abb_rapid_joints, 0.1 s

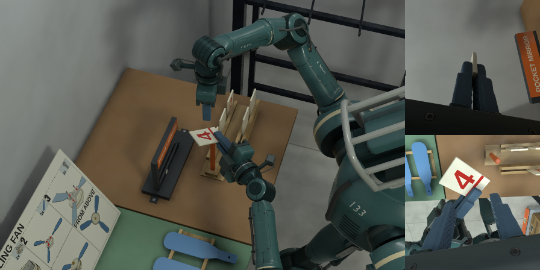R joints -28 145 55 75 -46 109 52, 429 -260 1220, 1 0 -100, -34 -94 0, 44. L joints 79 5 -76 105 -156 32 -56, 406 -247 1105, 33 -94 -4, 33 16 -93, 4. Torso joints 314. Base. Camera 648 827 2571, -11 -59 -80, -98 20 -1
T_ROB_R: MoveAbsJ [-28.1,144.6,55.3,75.0,-46.1,109.1,51.8], vmax, fine, tool0;
T_ROB_R: g_MoveTo 43.9;
T_ROB_L: MoveAbsJ [79.3,5.4,-75.9,105.4,-156.1,32.2,-55.7], vmax, fine, tool0;
T_ROB_L: g_MoveTo 4.3;
Set_torso [313.8];
Set_base [0.0,0.0,0.0];

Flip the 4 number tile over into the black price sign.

T_ROB_R: MoveAbsJ [-24.1,144.1,50.5,77.1,-43.9,108.2,71.3], vmax, fine, tool0;
T_ROB_L: MoveAbsJ [78.1,5.2,-75.4,105.5,-157.7,32.1,-75.9], vmax, fine, tool0;
T_ROB_L: g_MoveTo 0.0;
Set_base [-0.1,0.0,0.0];
